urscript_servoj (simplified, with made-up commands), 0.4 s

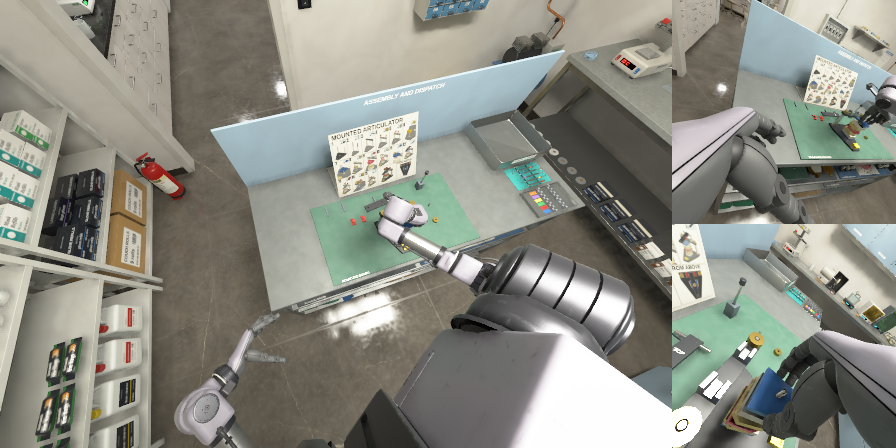R joints -20 26 101 -7 -100 122, 238 -516 151, -1 -1 -100, -46 -89 1, 44, tips 14 11 124, 23 72 126, 5 69 126, -12 43 56, -28 41 50. L joints -14 6 120 60 -90 8, 298 93 244, -50 -67 -55, -86 47 21, 96, tips 15 12 123, 26 -105 124, 5 -106 125, -16 -106 122, -40 -102 103. Torso joints 752. Base. Head -48 66. Camera 200 -44 962, 27 -30 -91, -74 -67 0
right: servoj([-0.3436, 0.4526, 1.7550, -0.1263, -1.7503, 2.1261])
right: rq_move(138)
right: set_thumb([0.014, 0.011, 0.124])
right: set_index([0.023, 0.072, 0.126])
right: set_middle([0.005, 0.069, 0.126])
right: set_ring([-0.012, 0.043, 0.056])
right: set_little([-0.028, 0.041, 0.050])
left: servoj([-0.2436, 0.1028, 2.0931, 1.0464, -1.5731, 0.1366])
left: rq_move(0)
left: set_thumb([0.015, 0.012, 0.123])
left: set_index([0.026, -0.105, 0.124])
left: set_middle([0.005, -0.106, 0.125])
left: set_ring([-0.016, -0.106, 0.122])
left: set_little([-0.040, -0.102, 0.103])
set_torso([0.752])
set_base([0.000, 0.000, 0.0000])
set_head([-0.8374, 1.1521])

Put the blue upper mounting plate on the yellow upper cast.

right: servoj([-0.3377, 0.4410, 1.7313, -0.1377, -1.7317, 2.1248])
right: rq_move(177)
right: set_thumb([0.015, 0.023, 0.123])
right: set_index([0.023, 0.066, 0.125])
right: set_middle([0.005, 0.063, 0.124])
right: set_ring([-0.012, 0.042, 0.056])
right: set_little([-0.027, 0.040, 0.051])
